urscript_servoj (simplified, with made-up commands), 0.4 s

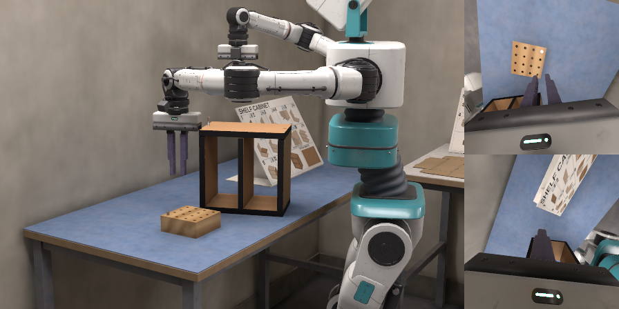R joints 111 47 -91 93 106 -104 -42, 470 -251 322, 0 0 -100, -100 0 0, 0. L joints 92 34 -94 80 92 -87 -45, 543 202 158, 0 0 -100, 100 0 0, 19. Torso joints 378. Base. Camera -29 2007 605, 22 -95 -21, -97 -22 0
right: servoj([1.9432, 0.8176, -1.5880, 1.6229, 1.8418, -1.8089, -0.7322])
right: rq_move(255)
left: servoj([1.6081, 0.6008, -1.6468, 1.3898, 1.6105, -1.5202, -0.7842])
left: rq_move(216)
set_torso([0.378])
set_base([0.000, 0.000, 0.0000])

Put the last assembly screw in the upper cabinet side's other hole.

right: servoj([1.9455, 0.8172, -1.5872, 1.6212, 1.8432, -1.8119, -0.7329])
right: rq_move(253)
left: servoj([1.5101, 0.6822, -1.6996, 1.3158, 1.5660, -1.3949, -0.9342])
left: rq_move(217)
set_torso([0.377])
set_base([0.000, 0.000, 0.0004])
